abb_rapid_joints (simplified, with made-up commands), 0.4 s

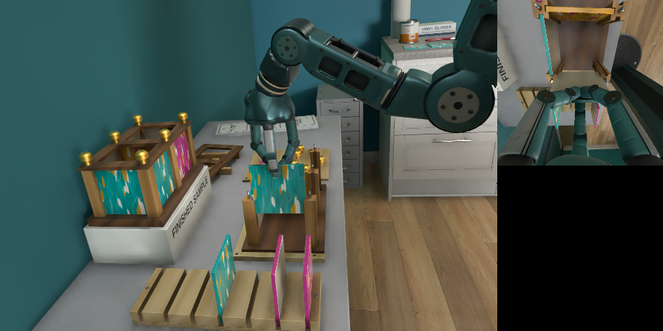R joints -56 10 108 -8 -82 -165, 308 324 194, -7 -1 -100, -76 -64 6, 2, tips 0 -7 151, 6 3 151, -12 7 153. Torso joints 833. Base. Camera -408 473 525, 91 -12 -40, -18 -98 -11
MoveAbsJ [-56.0,9.7,108.3,-7.9,-82.3,-165.0], v10, fine, tool0;
g_MoveTo 1.8;
Set_thumb [0.0,-6.7,151.1];
Set_index [5.7,3.3,150.7];
Set_middle [-12.4,7.2,152.8];
Set_torso [832.6];
Set_base [0.0,0.0,0.0];

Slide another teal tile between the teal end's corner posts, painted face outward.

MoveAbsJ [-56.0,7.2,99.3,-8.4,-70.8,-163.3], v150, fine, tool0;
g_MoveTo 16.1;
Set_thumb [0.0,11.6,139.3];
Set_index [-17.3,-10.0,132.9];
Set_middle [15.9,-8.9,132.2];
